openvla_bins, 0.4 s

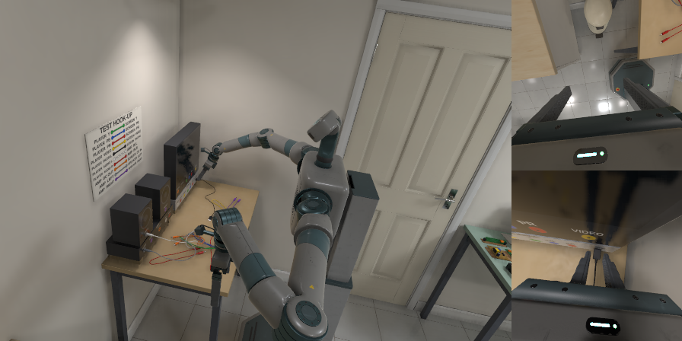R -376 46 2081, -55 71 45, 16 -44 89, 30. L -114 372 1004, -13 88 46, 16 -44 88, 128. Base. Camera 1918, 13 -88 -46

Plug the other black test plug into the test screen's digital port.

173 128 90 133 92 112 59 128 128 128 128 128 128 255 128 128 128
